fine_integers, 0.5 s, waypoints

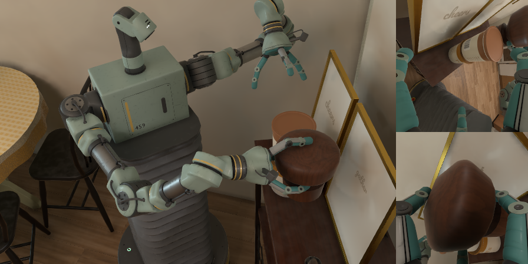R 597 227 1274, 19 96 -22, -5 -22 -97, 110, tips 0 -68 147, 50 31 147, -53 33 147. L 273 400 1256, 68 -20 -70, 67 -20 71, 142, tips 0 95 138, 82 -48 138, -82 -47 139. Camera 1167 -249 2049, -69 27 -67, 43 90 -8
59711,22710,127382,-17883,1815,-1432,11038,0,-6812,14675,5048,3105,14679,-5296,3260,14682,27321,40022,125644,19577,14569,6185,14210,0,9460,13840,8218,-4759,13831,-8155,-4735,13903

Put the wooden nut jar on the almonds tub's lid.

53866,25672,137056,-17854,1468,-1185,9536,0,-4057,14675,2549,803,14279,-2696,859,14382,27287,40001,125688,19574,14563,6191,14210,0,9451,13845,8249,-4775,13780,-8207,-4744,13850
